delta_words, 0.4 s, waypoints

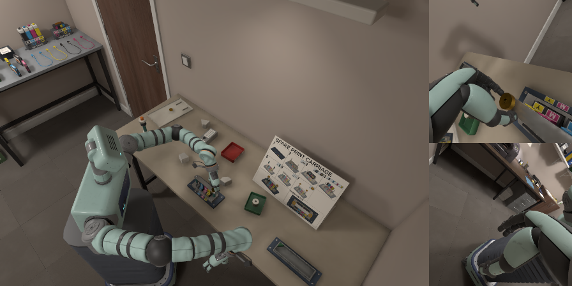R -4 1134 359, 0 100 1, -95 0 -31, 63, tips 13 2 105, 18 77 106, 3 77 105. L -17 1213 771, 0 100 1, -42 -1 91, 21, tips 13 -16 105, 13 -63 106, 6 -37 63. Base. Camera 1314, -1 74 67, 100 1 0

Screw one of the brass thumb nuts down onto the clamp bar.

R right 0 tipaway 0 open 1t500499500i500500500m500500500 L down 1 near 2 tipnear 1 ccw 11 open 1t500500500m500500499 B500499500
